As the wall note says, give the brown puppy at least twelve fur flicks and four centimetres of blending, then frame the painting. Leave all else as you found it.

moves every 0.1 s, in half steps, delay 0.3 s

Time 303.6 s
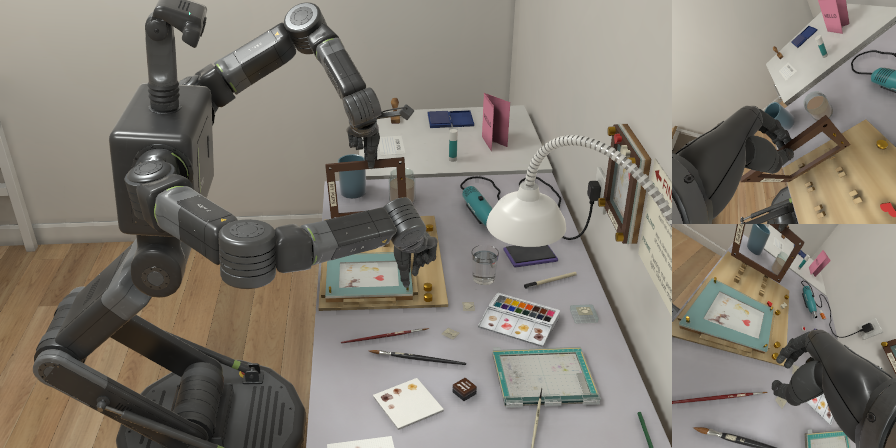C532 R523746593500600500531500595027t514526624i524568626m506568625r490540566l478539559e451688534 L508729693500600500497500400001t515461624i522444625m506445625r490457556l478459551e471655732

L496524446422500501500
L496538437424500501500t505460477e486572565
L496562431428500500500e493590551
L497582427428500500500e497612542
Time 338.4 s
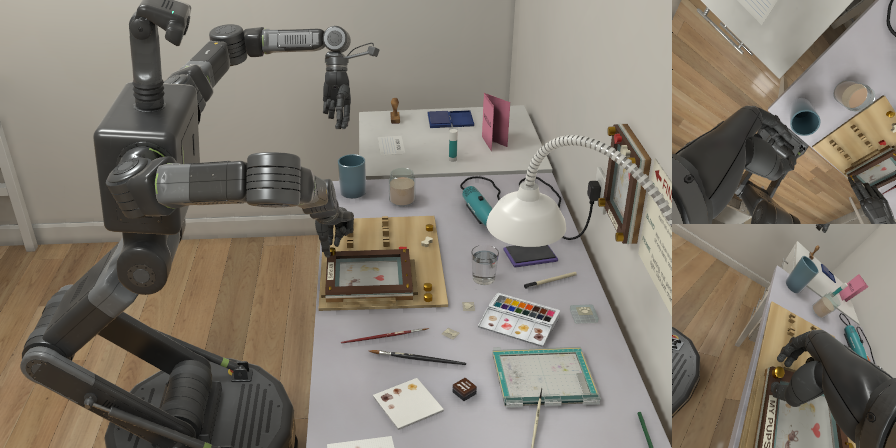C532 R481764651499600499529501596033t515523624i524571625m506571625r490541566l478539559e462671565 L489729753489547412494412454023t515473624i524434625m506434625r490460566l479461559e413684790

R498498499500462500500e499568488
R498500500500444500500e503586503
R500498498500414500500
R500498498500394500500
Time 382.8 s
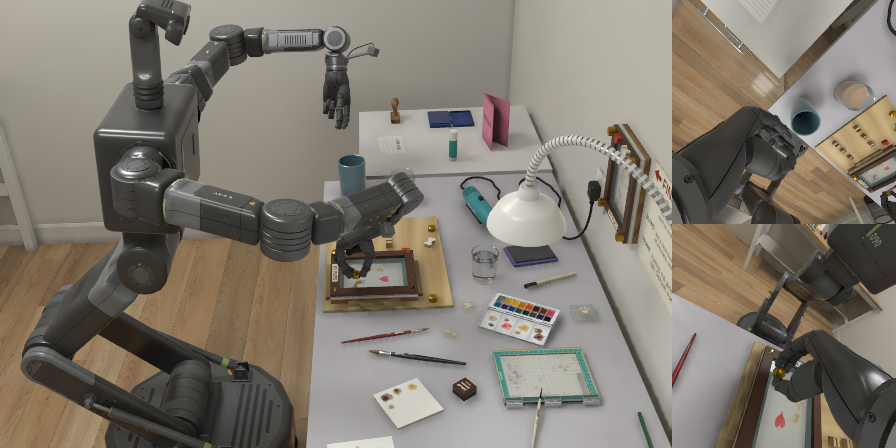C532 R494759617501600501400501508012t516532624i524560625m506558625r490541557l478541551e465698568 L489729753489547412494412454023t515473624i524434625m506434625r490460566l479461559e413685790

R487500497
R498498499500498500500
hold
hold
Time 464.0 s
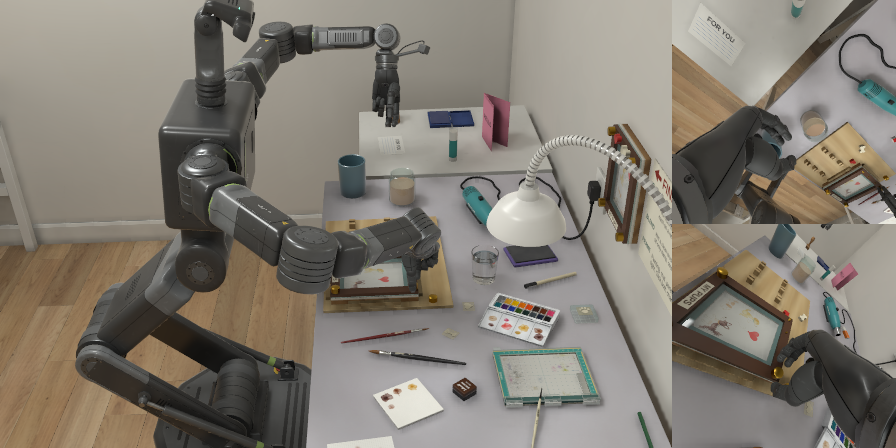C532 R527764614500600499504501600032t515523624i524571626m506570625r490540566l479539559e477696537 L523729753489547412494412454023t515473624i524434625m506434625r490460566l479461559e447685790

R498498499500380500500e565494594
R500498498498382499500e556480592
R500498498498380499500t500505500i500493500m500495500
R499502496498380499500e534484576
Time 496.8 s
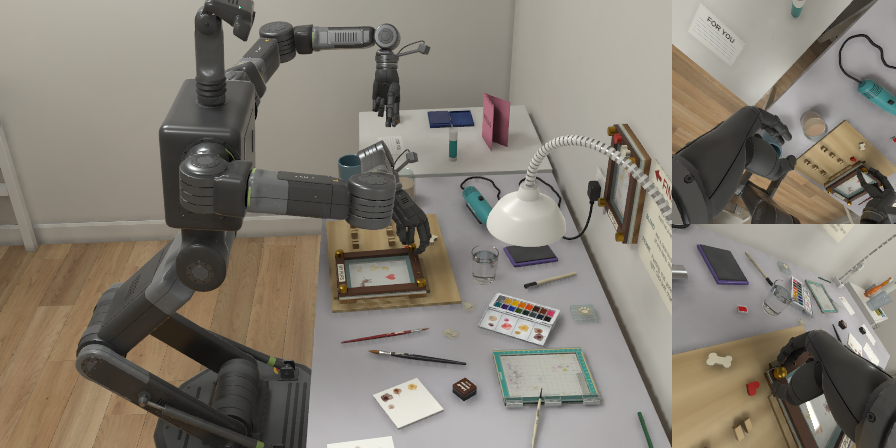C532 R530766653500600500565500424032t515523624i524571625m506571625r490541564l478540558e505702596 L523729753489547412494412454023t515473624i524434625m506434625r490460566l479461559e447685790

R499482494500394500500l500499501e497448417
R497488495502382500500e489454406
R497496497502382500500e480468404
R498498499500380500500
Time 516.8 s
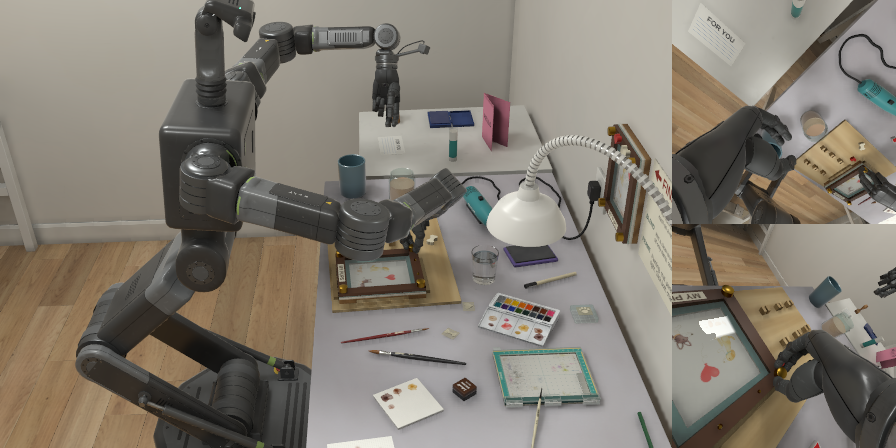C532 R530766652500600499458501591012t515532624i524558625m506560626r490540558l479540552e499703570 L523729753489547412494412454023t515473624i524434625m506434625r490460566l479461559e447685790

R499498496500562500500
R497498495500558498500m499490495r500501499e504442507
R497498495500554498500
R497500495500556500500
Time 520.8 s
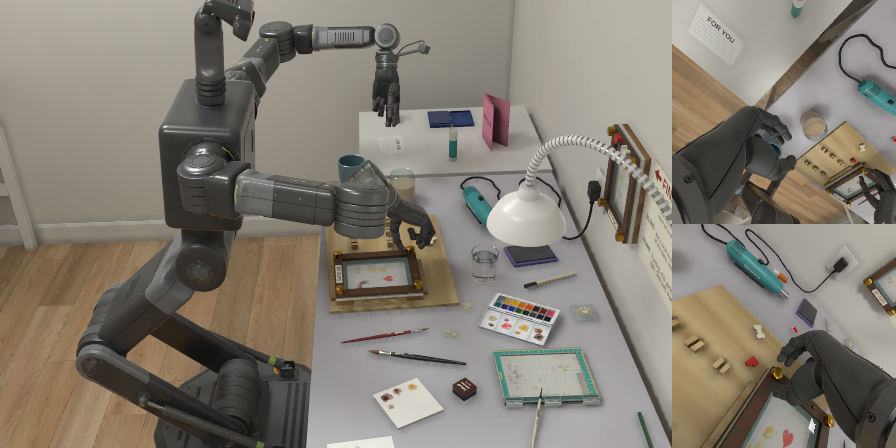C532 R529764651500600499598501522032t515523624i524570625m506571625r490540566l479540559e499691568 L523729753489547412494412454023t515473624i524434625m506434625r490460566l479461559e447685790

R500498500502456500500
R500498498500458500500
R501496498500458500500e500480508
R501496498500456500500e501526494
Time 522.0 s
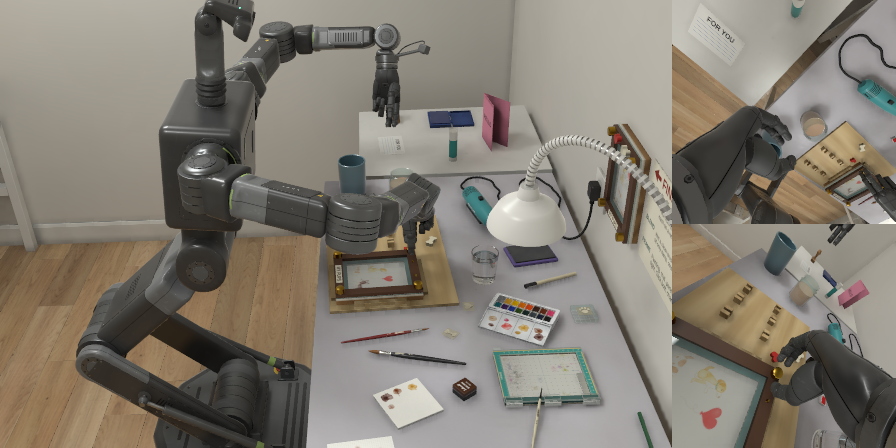C532 R529764651500600499498501600032t515523624i524570625m506571625r490540566l479540559e496695561 L523729753489547412494412454023t515473624i524434625m506434625r490460566l479461559e447685790

R498498499500386500500
R498498499500386498500t500504500i500497500m500497500e523490616
R500500498500386498500t500505500i500496500m500495500
R500502498500390498500t500505500i500496500m500495500
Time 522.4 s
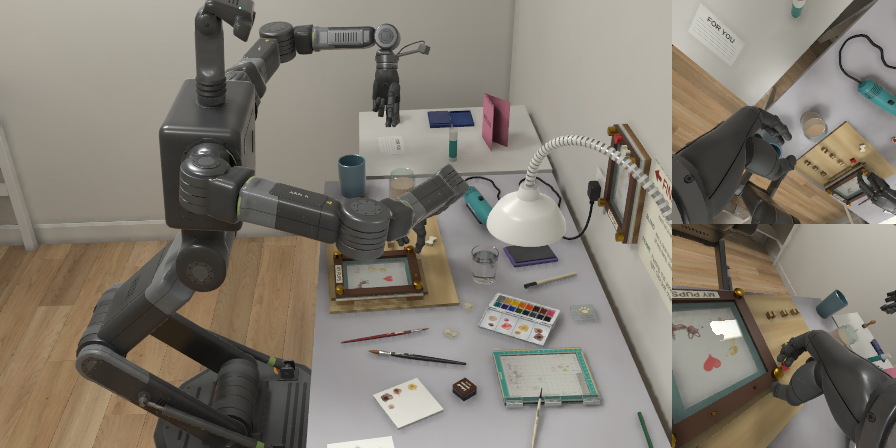C532 R529764650500600500431500572032t515523624i524570625m506571625r490540566l479540559e501704577 L523729753489547412494412454023t515473624i524434625m506434625r490460566l479461559e447685790

R500508498498414499500t500505500i500496500m500495500e501490578
R501508498497440497500t500505500i500496500m500495500
R501504496497468497500t500504500i500496500m500495500
R499502496t500499500i500496500m500495500
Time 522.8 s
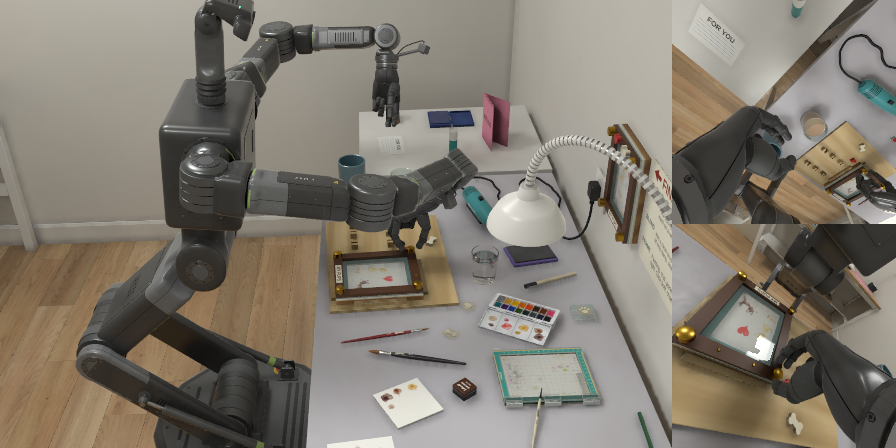C532 R529765651499600502400499500024t515528624i524567625m506566625r490540566l479540559e504703598 L523729753489547412494412454023t515473624i524434625m506434625r490460566l479461559e447685790

Ri500496500m500495500
Ri500495500m500500499
Ri500495500m500501499
R500500498500504500500t501505499i499499499m500497499
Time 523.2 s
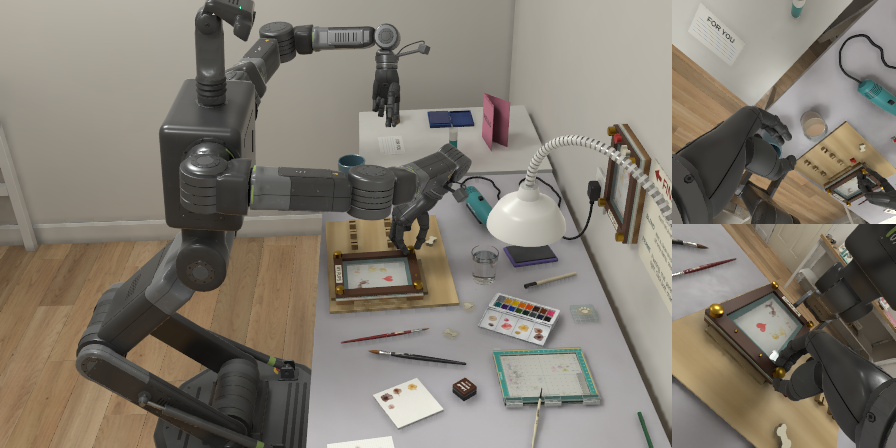C532 R529766651500600501404500473016t515531625i524562625m506561626r490540566l479540559e505702604 L523729753489547412494412454023t515473624i524434625m506434625r490460566l479461559e447685790

R500500498500520500500t501509498i499497499m500494499r500500498l500500498
R500498498500542500500t501513497i498495498m499492498r500500497
R500498498500574500500t501509498i499496499m499494498r500500497l501500497e498508447
R498498499500600500500t501510497i499495498m500493497r500500497
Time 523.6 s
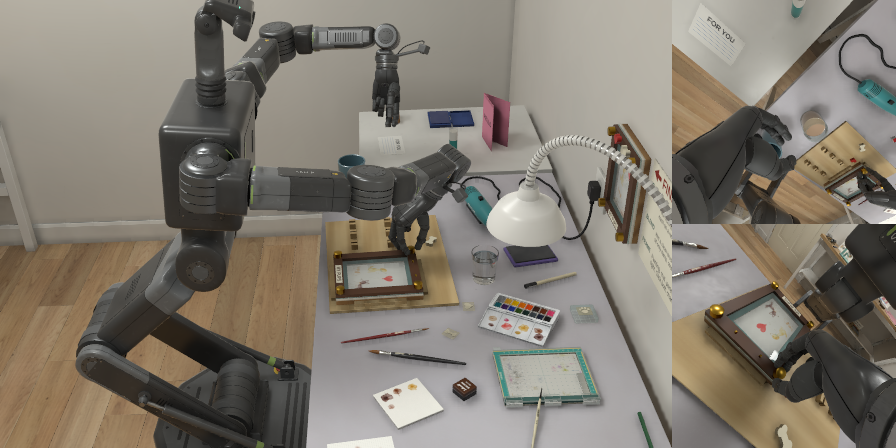C532 R529766651500600500404500474015t515530624i524559626m506561625r490540566l479540559e504702604 L523729753489547412494412454023t515473624i524434625m506434625r490460566l479461559e447685790

R497498497500612500500t501508498i499496499m500494498r500500497l501500498e490510396
R497500497502616500500t501510497i499496498m500494497r500500497l500500498
R497498497501616498500t502511497i499496498m499493497r500500497l500500498e476502387
R497498497500616500500t502512496i499495498l500500498
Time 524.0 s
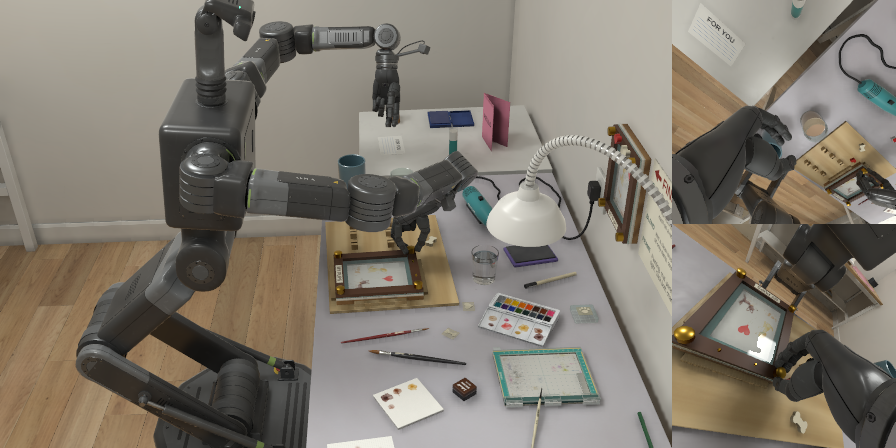C532 R529766651500600499402500522012t515532624i524559625m506559626r490540563l479540556e504704594 L523729753489547412494412454023t515473624i524434625m506434625r490460566l479461559e447685790

R498498499502608500500m500492497r500501497l500501498e472482412
R498498499502600500500l500501498e478460429
R497498497501588498500
R497498497500574498500r499501499l500501499
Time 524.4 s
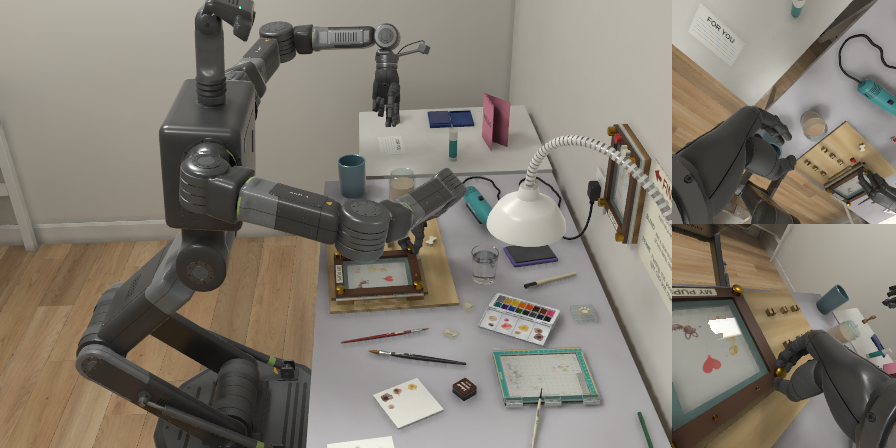C532 R529766651500600499449501586012t514532624i524559625m506560625r490540559l479540554e499704571 L523729753489547412494412454023t515473624i524434625m506434625r490460566l479461559e447685790

R497498497500564500500e498450490
R497498497500562500500e496468491
R497498497500562500500t504511497m499490495r500501499e493508489
R497500497500562498500
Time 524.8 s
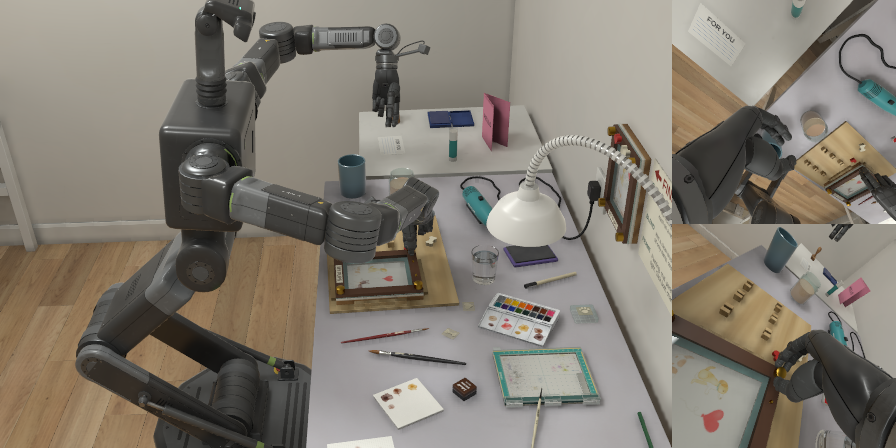C532 R529767651500600499505501600012t514532624i524559625m507560626r490541557l479541552e495696560 L523729753489547412494412454023t515473624i524434625m506434625r490460566l479461559e447685790

R501498496500544498500i499497499m498488494r500501499
R501498496
Rm499485493
hold
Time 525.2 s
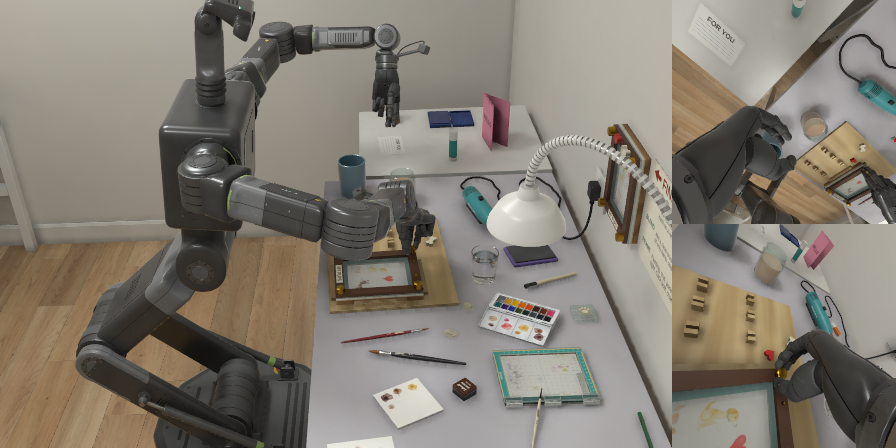C532 R528766651499600500552500585013t513532624i523558625m507563627r490542556l478542551e494695558 L523729753489547412494412454023t515473624i524434625m506434625r490460566l479461559e447685790

Rt503508498i500498499m499488495
Rt501503499i500499499m499496498
Rt499500500i499500500m499500500
Rt499499500i500501500m500501500
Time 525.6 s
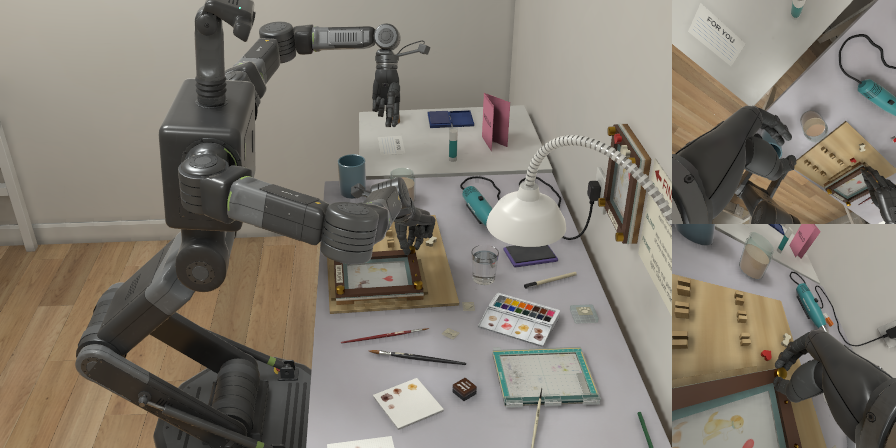C532 R529766651499600500559500581013t514532624i523558625m507563627r490543556l478542551e494696558 L523729753489547412494412454023t515473624i524434625m506434625r490460566l479461559e447685790

Rt500498500i500502500m500502500
Rt500497500i500502500m500503500
Rt500495500i500506500m500506500r500500501l500500501
Rt501494500i500510500m500506499r500500503
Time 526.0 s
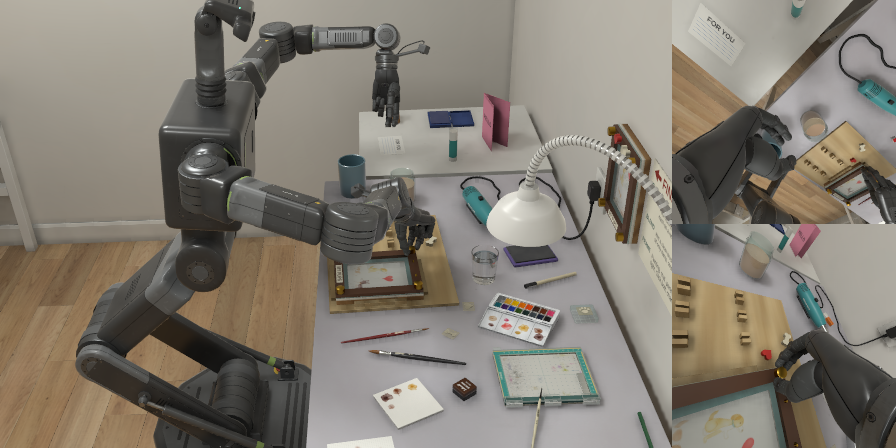C532 R528766651500600500559500581016t514531624i524560625m506564627r490543556l478542551e494696558 L523729753489547412494412454023t515473624i524434625m506434625r490460566l479461559e447685790

Rr500499503l501498505
Ri500504500m500501499r500498507l500499503
Rl501497504
Rr500500504l501498503
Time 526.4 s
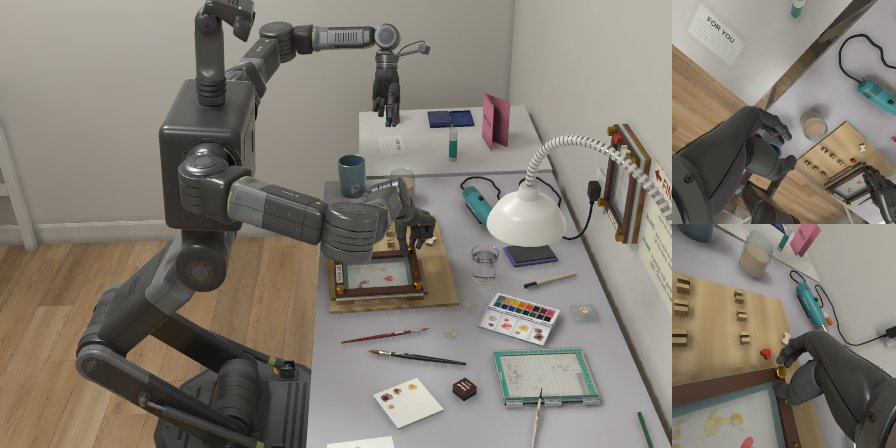C532 R529766651500600499559501581027t514526624i524566625m506570626r490542557l478542552e494696558 L523729753489547412494412454023t515473624i524434625m506434625r490460566l479461559e448685790

Rt500499501r500500502l501499503
Rr500500502
hold
Rt501503500m500497500l500501501
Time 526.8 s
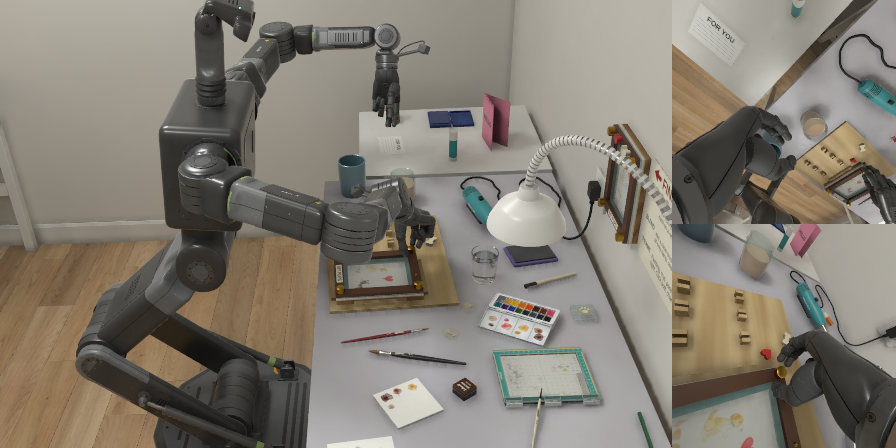C532 R529766651500600499559501581032t514524624i524571625m506571626r490541564l479538558e494696558 L523729753489547412494412454023t515473624i524434625m506434625r490460566l479461559e447685790

R500498498t501506500i500496501m500494500
Rt500506500
R500498498t500505500i500495500m500494500
Rt500505500i500493500m500494500
Rt500505500i500493500m500494500
Rt500505500i500494500m500499500
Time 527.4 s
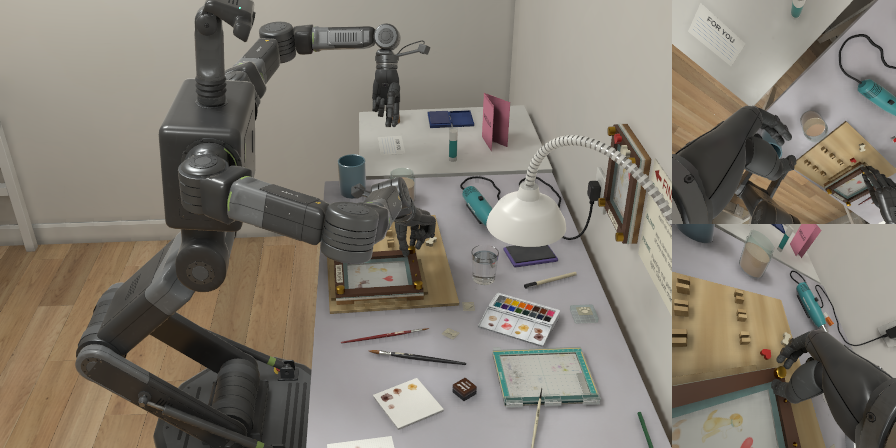C532 R529766651500600499559501581024t515528625i524568626m506566626r490540566l479539559e494696558 L523729753489547412494412454023t515473624i524434625m506434625r490460566l479461559e447685790

Rt500500499i500493499
Rt500505498i499497499m500496498
Rt501510497i499495498m500493497r500500498l500500498
Rt502518495i498492497m499490496r500500497
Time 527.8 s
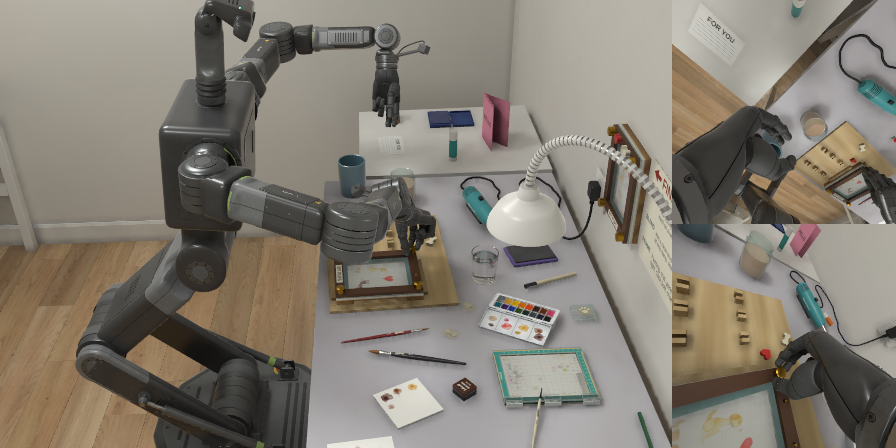C532 R529766651500600499559501581015t515532625i524561626m506562626r490540566l479539559e494696558 L523729753489547412494412454023t515473624i524434625m506434625r490460566l479461559e447685790

R497498497500504500500t503525491i498488496m499486494r500500497l501500497
R497500497500534500500r500500497e494542499
R498498499500564500500i498488495r500500497l501501498
R500498498502556500500t503525490i497488495m500486494r500500497l501501498
Rt506527488i496486494m500484492r500500497l500500498
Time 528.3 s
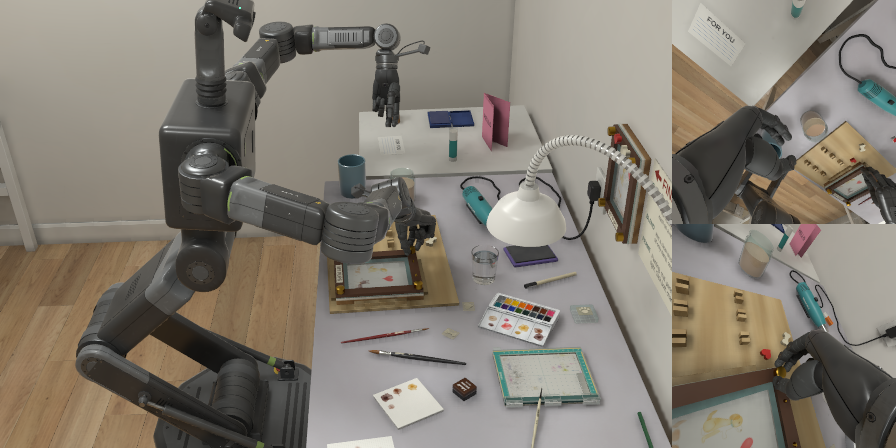C532 R529767651500600499560501580012t515534624i524560626m506561626r490540563l479539557e494696558 L523729753489547412494412454023t515473624i524434625m506434625r490460566l479461559e447685790

R501498498500506498500t506524490i497489496m499485493l500500498
Rt507528488i497487495m499484492r500501497l500500498
Rt508531486i497485494m499482491l500501498
Rt508532485i497484493
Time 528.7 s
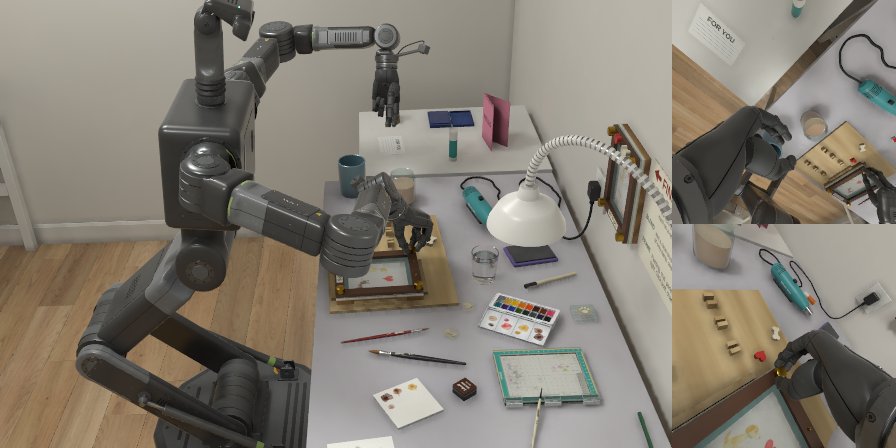C532 R529766651500600500582500557011t512534624i524559625m506561626r490540560l479540554e494704559 L523729753489547412494412454023t515473624i524434625m506434625r490460566l479461559e447685790

R500498498500508500500r499501499l500501499
R498498499500540500500l500501499
R498498499500564500500r500501499
R500498498500550500500
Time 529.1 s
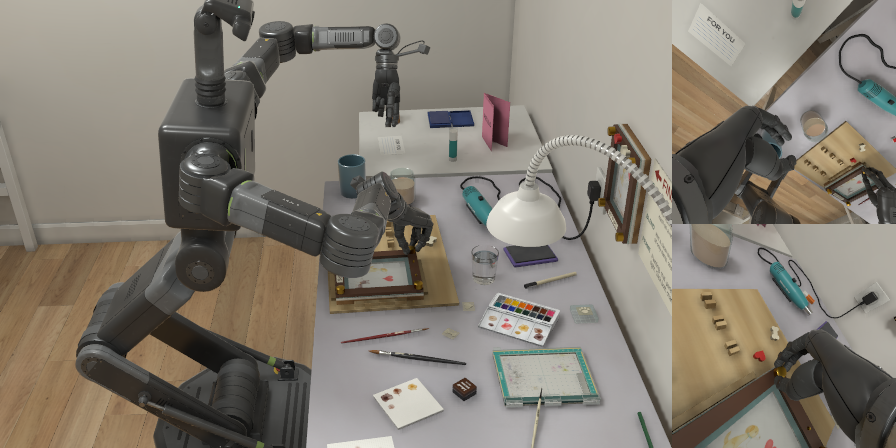C532 R529767651500600500582500557010t513534624i525558625m507561626r490541557l478541552e494704560 L523729753489547412494412454023t515473624i524434625m506434625r490460566l479461559e448684790

Rt510531485m498481490r500501499
hold
hold
hold
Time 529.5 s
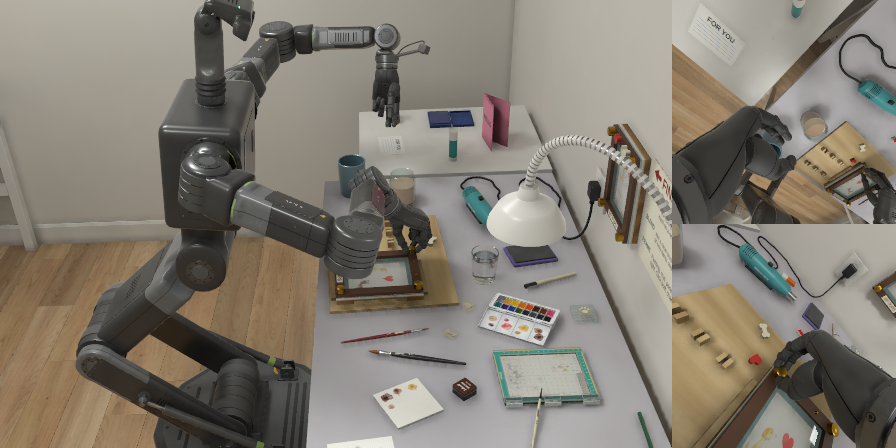C532 R529767651500600500595500531009t512535624i526557625m507561626r490542556l478542551e496708565 L523729753489547412494412454023t515473624i524434625m506434625r490460566l479461559e447685790

R499498496500536500500t511532485e511506530
R499498496500568500500
R499498496500556500500
hold
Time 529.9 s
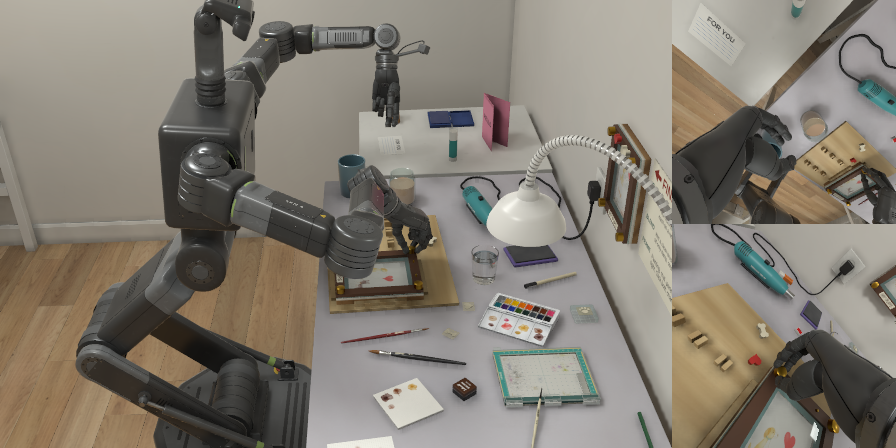C532 R529767651500600500596500527009t512535624i526557625m506561626r490543556l478542551e496708565 L523729753489547412494412454023t515473624i524434625m506434625r490460566l479461559e447684790

Rt506531485m499479489
R496498493498500500500t496524488i497490496m500482492
Rt496520490i496487495m502490495
Ri496485494
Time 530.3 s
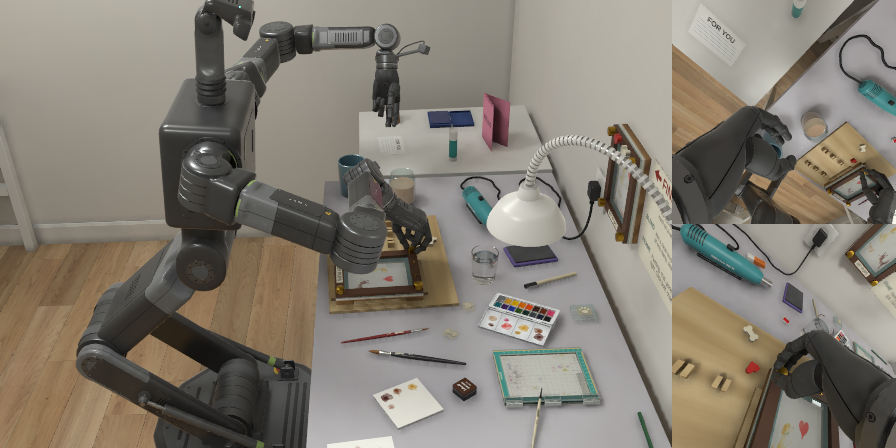C532 R529766651500600501600500495005t520538623i525554624m505562626r490543556l478542551e498711572 L523729753489547412494412454023t515473624i524434625m506434625r490460566l479461559e447685790

Rm500491496
Rt496509495i498491496m500498498r500499502l500499501
R492498500t494490502i499504500m500510502r500498507l501499503
Rt493476504i501512501m501518503r500498506l501498507
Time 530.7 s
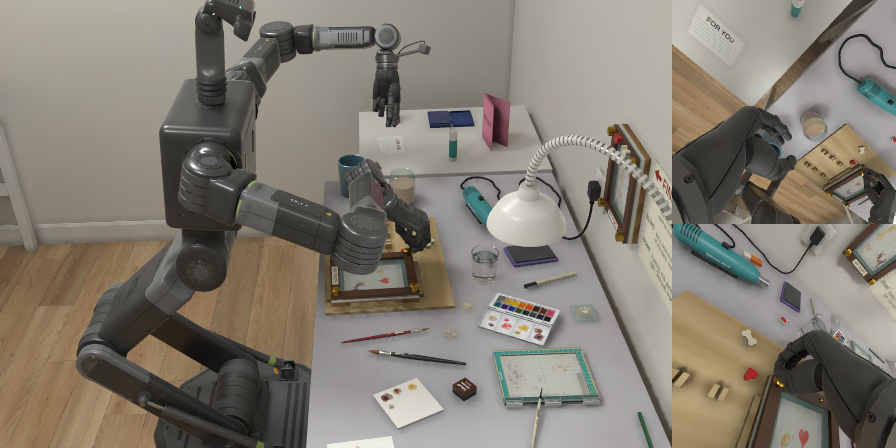C532 R530766650500600500600500493000t522549620i523557625m506551622r490543556l478542551e498711573 L523729753489547412494412454023t515473624i524434625m506434625r490460566l479461559e447685790

Rt493473505i501512501m500518504l500499504
Rt492470504m500511501r500500502
Rt491475502m499504500r500500502l500500502
Rt495490500r500500502
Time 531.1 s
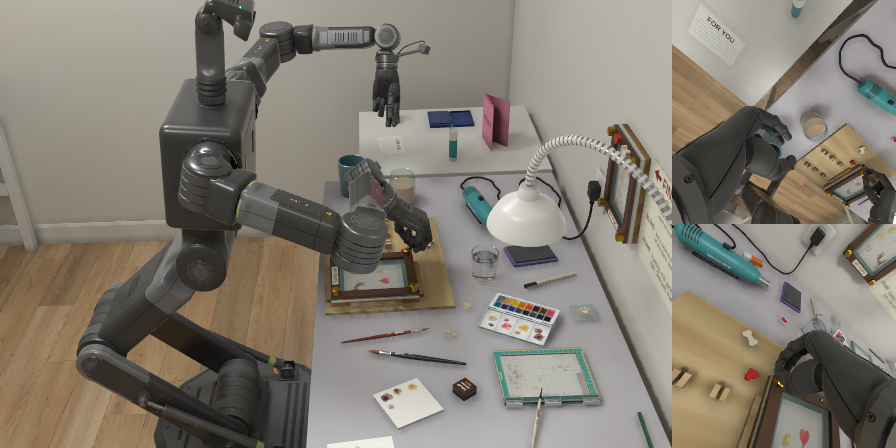C532 R530766651501600500600499494000t521546620i523562625m507560624r490541561l479540554e498711573 L523729753489547412494412454023t515473624i524434625m506434625r490460566l479461559e447685790

Rt500503500r500500502
Rt502507500r500500502l500500501
Rt502507500
hold
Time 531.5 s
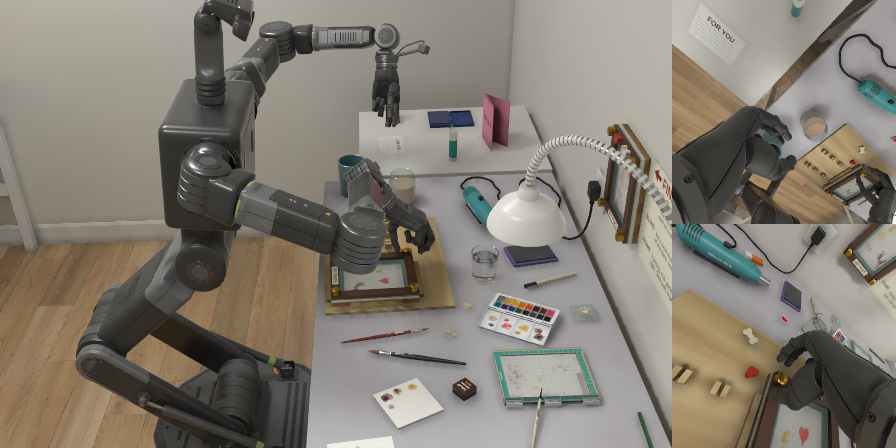C532 R529766650500600500600500494040t513515624i524570626m506571625r490540564l478540558e498711573 L523729753489547412494412454023t515473624i524434625m506434625r490460566l479461559e447685790

Rl501499501
R497496497500494500500t500501500i500496500m500498500
R490492492500464500500t500504500i500494500m500495500
R484490485500434500500i500494500e481470435
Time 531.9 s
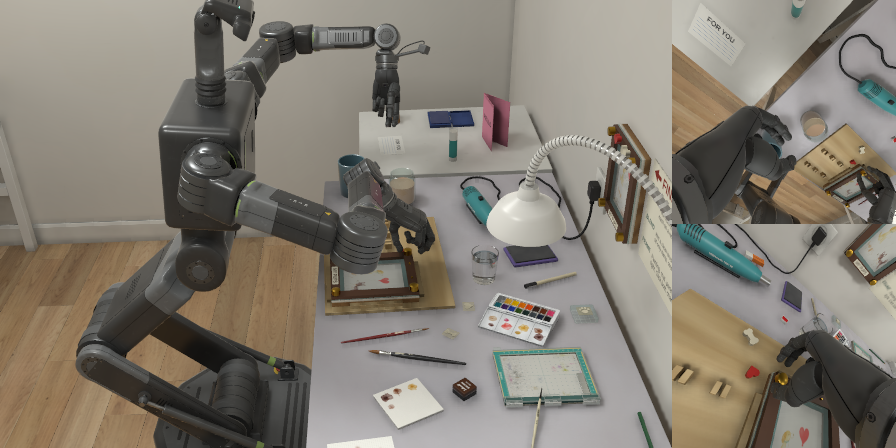C532 R529766651500600500600500494033t515523624i524570626m506571625r490540566l478540559e498711573 L523729753489547412494412454023t515473624i524434625m506434625r490460566l479461559e447685790

R487494487502434500500t500504500i500494500m500495500e479472437
R494502493502450500500t500504500i500494499m500495500e485484460
R498504499500474500500t500504500i499494499m500495500
R500502500t500504500i499499500m500495500
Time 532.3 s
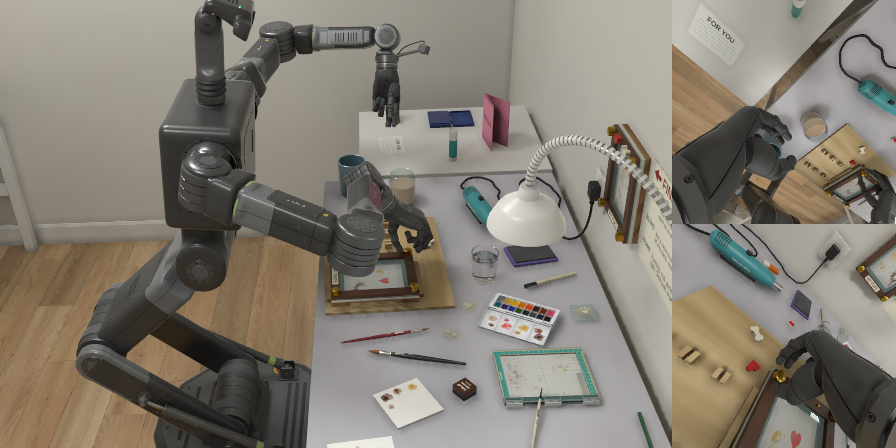C532 R528766650500600499599500511027t515525624i524566626m506568625r490540566l479539560e496708566 L523729753489547412494412454023t515473624i524434625m506434625r490460566l479461559e447685790

R498502499t500504500m500495500
Rt500499500m500498500
Rt501504499i500496499m500499499l500500499
Rt501508498i499494498m500497498r500500497l500500498
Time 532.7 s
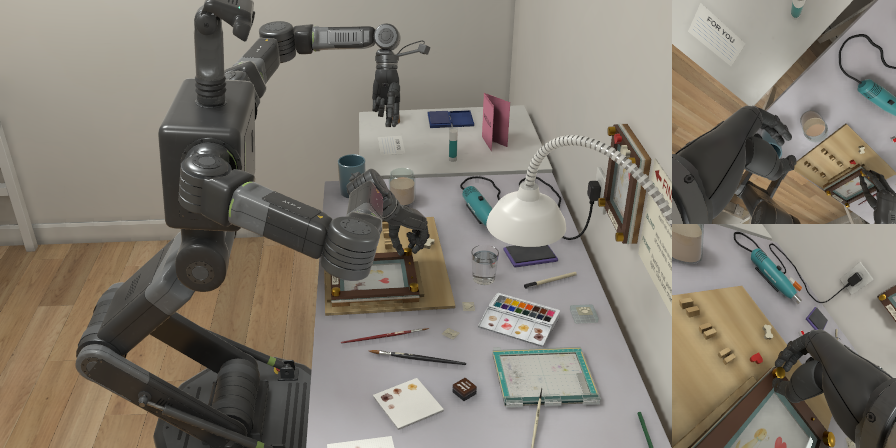C532 R527766649500600499592500540016t515530624i524560625m506562625r490540566l479539560e494706561 L523729753489547412494412454023t515473624i524434625m506434625r490460566l479461559e447685790

R498500499t501512496i499493497m500494497l501500497
R498500499i499493498r500500497
Rt501511497m500494498r500500497l501501497
Rr500500497
